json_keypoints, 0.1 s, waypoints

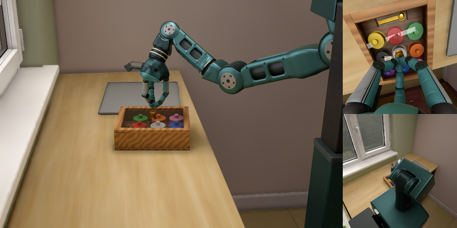R 409 482 126, 6 4 -100, 65 -76 1, 0, tips 0 -5 152, 6 3 153, -6 4 152. Base. Camera -1132 601 710, 92 -11 -37, -12 -99 0
{"arm": {"points": [401.0, 478.0, 246.1, 402.2, 490.1, 126.3, 415.2, 474.9, 126.6], "thumb": [0.0, -4.9, 152.3], "index": [6.0, 3.5, 152.6], "middle": [-6.1, 3.5, 152.1]}, "base": [0.0, 0.0, 0.000]}

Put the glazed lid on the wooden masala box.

{"arm": {"points": [401.9, 477.3, 246.8, 390.3, 503.1, 126.9, 426.8, 460.5, 127.3], "thumb": [0.0, 21.4, 133.8], "index": [-25.7, -14.8, 123.4], "middle": [24.5, -14.7, 124.1]}, "base": [-0.6, 0.0, -0.001]}
